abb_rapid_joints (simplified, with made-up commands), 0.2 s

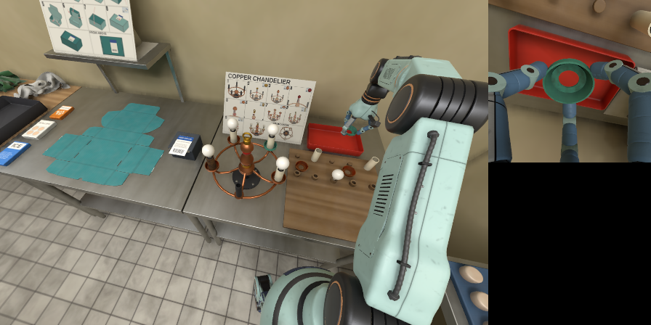R joints 27 47 60 3 66 -87, 579 -293 1007, 3 -2 -100, 51 86 0, 52, tips 0 -36 146, 29 17 146, -29 16 146. Torso joints 304. Base. Head -4 54. Camera 43 205 1547, 59 -4 -81, -7 -100 0
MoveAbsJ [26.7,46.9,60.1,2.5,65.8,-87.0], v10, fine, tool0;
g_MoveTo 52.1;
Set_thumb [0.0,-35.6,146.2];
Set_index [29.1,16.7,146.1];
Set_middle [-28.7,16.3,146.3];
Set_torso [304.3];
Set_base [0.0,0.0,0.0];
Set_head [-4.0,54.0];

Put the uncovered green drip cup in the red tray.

MoveAbsJ [28.8,56.4,46.9,2.6,69.0,-79.9], v300, fine, tool0;
g_MoveTo 37.5;
Set_thumb [0.0,-24.6,143.3];
Set_index [16.2,9.4,141.8];
Set_middle [-16.6,7.8,141.4];
Set_base [-0.1,0.0,0.0];
